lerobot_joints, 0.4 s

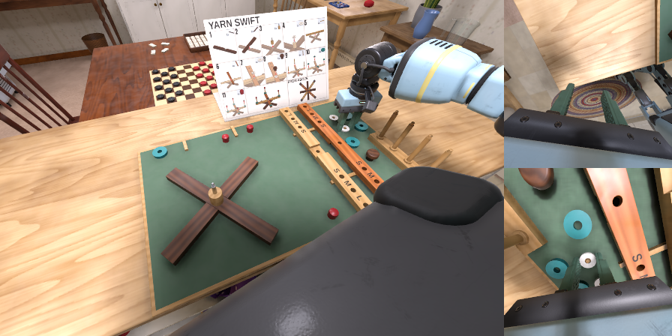R joints 105 75 -83 80 -93 82 29, 491 -565 829, 0 0 -100, 40 92 0, 28. L joints 137 71 -86 118 105 -105 10, 415 354 1025, 0 0 -100, -63 -77 0, 50. Torso joints 374. Base. Head -30 51. Camera 191 -38 1269, 54 -32 -78, -51 -86 0
{"right_j1.pos": 105.2, "right_j2.pos": 74.5, "right_j3.pos": -83.3, "right_j4.pos": 80.4, "right_j5.pos": -92.8, "right_j6.pos": 82.4, "right_j7.pos": 29.2, "right_grip.pos": 26, "left_j1.pos": 136.9, "left_j2.pos": 71.1, "left_j3.pos": -86.5, "left_j4.pos": 117.8, "left_j5.pos": 104.7, "left_j6.pos": -104.9, "left_j7.pos": 9.6, "left_grip.pos": 46, "t1.pos": 373.7, "forward.pos": 0.0, "left.pos": 0.0, "turn_left.pos": 0.0, "pan.pos": -30.3, "tilt.pos": 51.3}

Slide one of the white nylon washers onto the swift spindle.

{"right_j1.pos": 107.3, "right_j2.pos": 75.2, "right_j3.pos": -81.8, "right_j4.pos": 82.3, "right_j5.pos": -92.8, "right_j6.pos": 86.1, "right_j7.pos": 30.4, "right_grip.pos": 21, "left_j1.pos": 136.9, "left_j2.pos": 71.1, "left_j3.pos": -86.4, "left_j4.pos": 117.8, "left_j5.pos": 104.7, "left_j6.pos": -104.9, "left_j7.pos": 9.6, "left_grip.pos": 46, "t1.pos": 373.7, "forward.pos": -0.1, "left.pos": 0.0, "turn_left.pos": 0.0, "pan.pos": -30.3, "tilt.pos": 51.3}
